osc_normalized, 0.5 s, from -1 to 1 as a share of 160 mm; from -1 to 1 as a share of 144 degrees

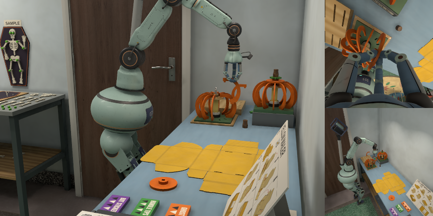R 499 3 1009, 1 3 -100, -16 -99 -3, 2, tips 0 -12 146, 6 4 144, -6 4 144. Base. Camera 447 -1857 1307, -16 96 -24, 99 17 -1

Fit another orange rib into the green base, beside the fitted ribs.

[-0.167, 0.014, -0.432, 0.006, 0.005, -0.184, 0.87, 0.000, 0.000, 0.000, 0.007, -0.001, 0.001, -0.007, -0.001, 0.006, 0.000, 0.000, 0.000]
